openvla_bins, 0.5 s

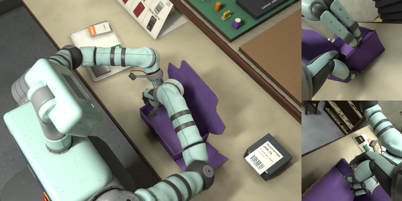R 1 21 1429, 5 57 82, -63 -62 47, 20, tips 12 23 104, 18 55 105, 3 56 105. L 42 9 1508, 3 56 83, -60 -65 46, 7, tips 13 -30 104, 18 -50 105, 4 -51 105. Base. Camera 1312, 0 -52 -85

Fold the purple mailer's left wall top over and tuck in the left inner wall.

130 136 135 128 128 128 68 128 128 128 128 128 128 128 129 128 128 128 128 128 128 128 15 128 128 128 128 128 128 128 128 128 128 128 128
